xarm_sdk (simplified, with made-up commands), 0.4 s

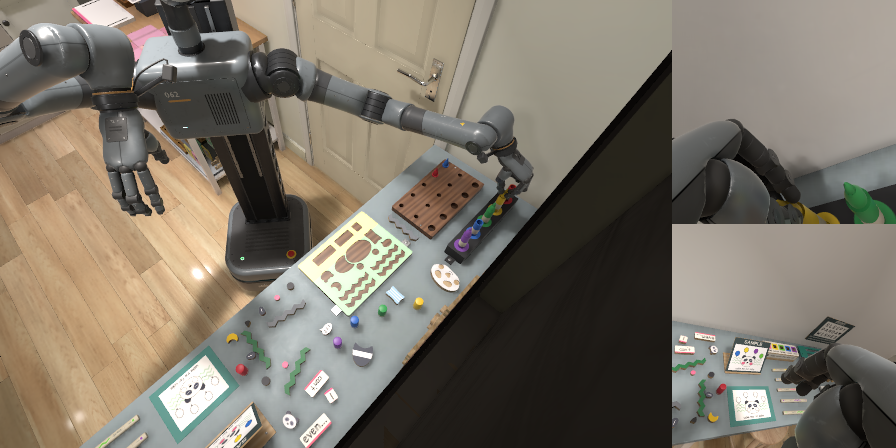R 498 1 462, 0 0 -100, 100 0 0, 96, tips 17 -13 122, 29 106 123, 6 107 125, -18 107 121. L 361 831 139, 4 -2 -100, -54 -84 -1, 4, tips 17 -36 124, 24 -55 125, 6 -58 125, -14 -43 56. Base. Camera 935 311 967, -53 2 -85, 8 100 -3
right.set_servo_cartesian([497.8, 1.3, 462.0, -180.0, 0.0, 90.0])
right.set_gripper_position(850)
right.move_thumb(16.8, -12.7, 121.9)
right.move_index(29.1, 106.0, 123.5)
right.move_middle(5.6, 107.0, 124.6)
right.move_ring(-18.0, 106.8, 121.1)
left.set_servo_cartesian([360.6, 830.6, 138.7, -179.6, -2.7, -32.6])
left.set_gripper_position(33)
left.move_thumb(16.9, -36.3, 123.8)
left.move_index(24.2, -54.8, 124.5)
left.move_middle(5.6, -58.1, 125.3)
left.move_ring(-13.6, -43.1, 56.3)
base.move(0.0, 0.0, 0.0)

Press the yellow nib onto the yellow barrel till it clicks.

right.set_servo_cartesian([498.3, 2.1, 461.5, -180.0, 0.0, 90.0])
left.set_servo_cartesian([360.8, 831.4, 138.0, -179.7, -2.8, -32.6])
left.set_gripper_position(0)
left.move_thumb(18.0, -48.4, 120.3)
left.move_index(24.2, -50.3, 123.0)
left.move_middle(5.6, -50.1, 122.0)
left.move_ring(-13.6, -43.1, 56.2)
base.move(0.2, 0.0, 0.0)
